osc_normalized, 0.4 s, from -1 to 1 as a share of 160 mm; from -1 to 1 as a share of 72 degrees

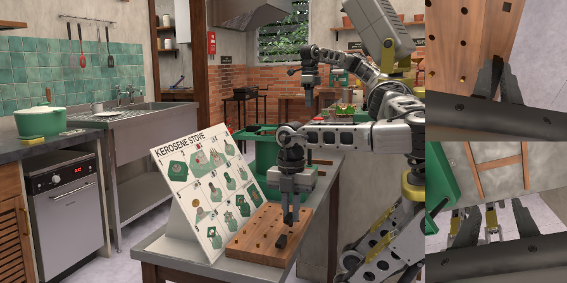R 356 -211 1041, 0 0 -100, 2 -100 0, 45. L 257 462 830, 0 0 -100, -100 3 0, 13. Base. Camera 35 1324 1207, 44 -87 -20, -90 -44 -4

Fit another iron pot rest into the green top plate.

[0.000, 0.000, 0.000, 0.000, 0.000, 0.000, 0.19, -0.002, -0.205, 0.544, 0.002, -0.002, -0.227, 1.00, 0.000, 0.000, 0.000]
